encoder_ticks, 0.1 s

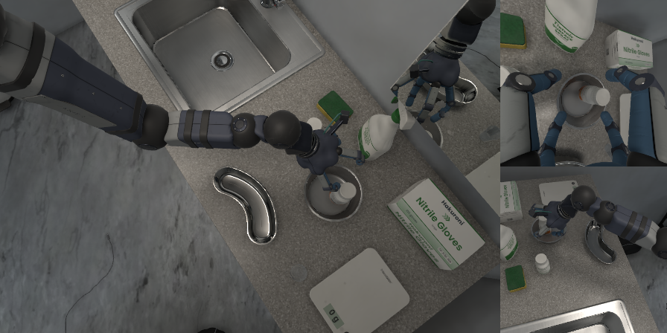R joints 39 16 92 1 -70 89, 421 -341 147, 47 -38 -79, -63 -78 0, 94, tips 0 -55 146, 55 0 147, 0 55 147, -55 0 147. Torso joints 599. Base. Camera 142 -387 904, 13 20 -97, 83 -56 -1
2489,2227,3092,2055,1251,3065,94,0,-55,146,55,0,147,0,55,147,-55,0,147,599,0,0,2048

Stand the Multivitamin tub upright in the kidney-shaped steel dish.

2430,2187,3177,2075,1200,3051,94,0,-55,146,55,0,147,0,55,147,-55,0,147,599,0,0,2048
